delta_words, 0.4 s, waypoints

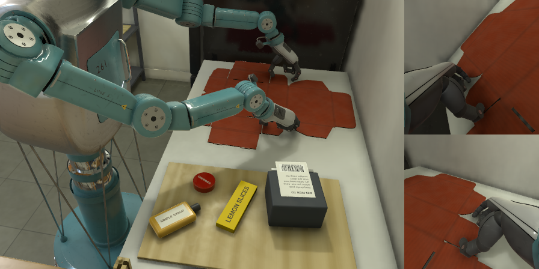R 236 664 864, 5 86 50, 97 8 -23, 41, tips 15 8 117, 15 85 118, 6 44 74. L 308 664 1173, -8 100 3, -95 -8 31, 41, tips 15 -8 118, 15 -86 118, 6 -44 74. Base. Camera 675, 0 63 78, 100 1 0

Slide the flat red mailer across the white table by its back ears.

R left 39 down 4 away 8 tipaway 0 open 1t500500500i500500500m500500500 L left 51 down 3 near 29 ccw 1 open 1t500501500i500500500m500500500 B500500500
